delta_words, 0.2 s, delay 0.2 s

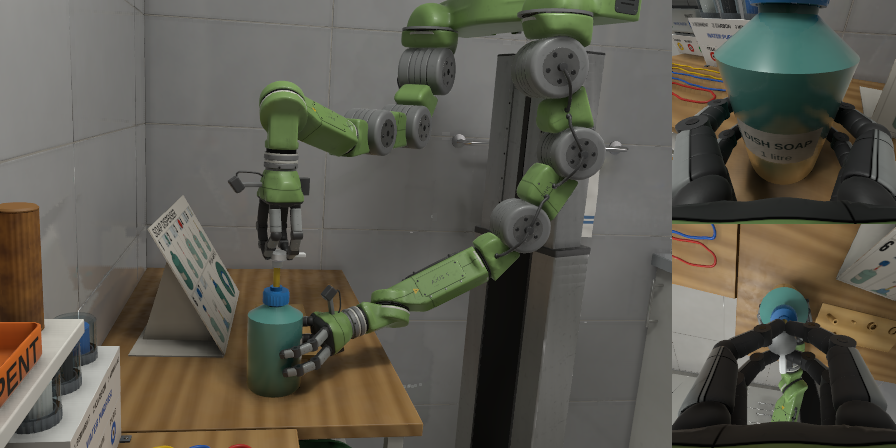R -90 272 1071, 0 100 0, -39 0 92, 0, tips 21 -5 142, 18 8 142, -18 8 143, -18 -13 144. L -87 459 1072, -86 21 -47, -48 0 88, 92, tips 18 54 147, 18 -54 147, -18 -53 147, -18 54 147. Base. Camera 1308, 1 20 98, 100 -5 0

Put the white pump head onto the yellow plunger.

R left 1 down 8 away 1 ccw 2t498500498i500492495m500490494r500514493 L right 0 tipaway 0 close 15t500474499i499541494m499540494r499455494 B500500500
